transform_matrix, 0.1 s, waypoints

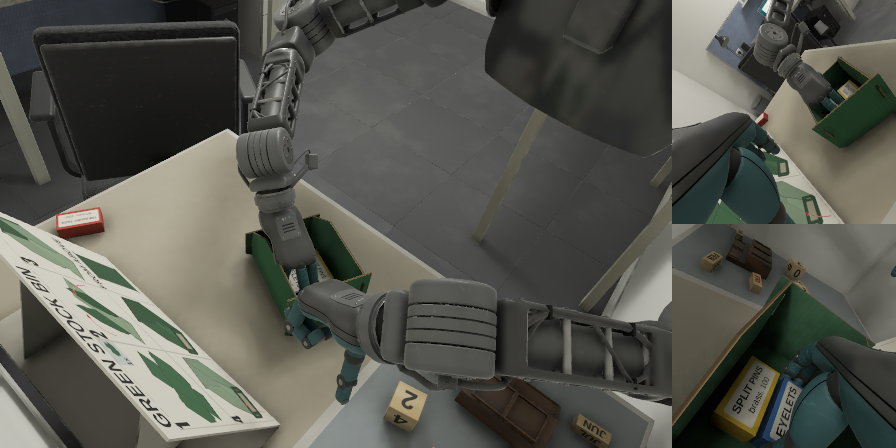R 461 -165 823, -1 0 -100, 31 95 -1, 66, tips 16 7 124, 24 89 125, 7 89 125, -10 43 55. L 600 15 984, 24 -10 -96, 20 98 -5, 72, tips 15 12 123, 15 -105 124, 6 -43 74, -10 -40 66. Base. Camera 832 187 1503, -55 -42 -72, -70 70 13
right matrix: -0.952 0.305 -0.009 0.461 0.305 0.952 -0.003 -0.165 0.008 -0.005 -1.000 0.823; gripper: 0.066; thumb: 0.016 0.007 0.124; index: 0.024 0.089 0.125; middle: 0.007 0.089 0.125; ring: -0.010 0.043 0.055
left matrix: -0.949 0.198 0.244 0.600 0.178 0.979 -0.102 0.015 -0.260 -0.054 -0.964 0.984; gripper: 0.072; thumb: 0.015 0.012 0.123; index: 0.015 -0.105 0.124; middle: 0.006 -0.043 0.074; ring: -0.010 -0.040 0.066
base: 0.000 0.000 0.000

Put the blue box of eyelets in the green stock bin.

right matrix: -0.952 0.305 -0.009 0.460 0.305 0.952 -0.004 -0.165 0.007 -0.006 -1.000 0.819; gripper: 0.053; thumb: 0.016 0.009 0.124; index: 0.024 0.088 0.125; middle: 0.007 0.088 0.125
left matrix: -0.951 0.200 0.235 0.600 0.179 0.978 -0.107 0.015 -0.251 -0.059 -0.966 0.984; gripper: 0.071; middle: 0.006 -0.044 0.073; ring: -0.010 -0.040 0.065
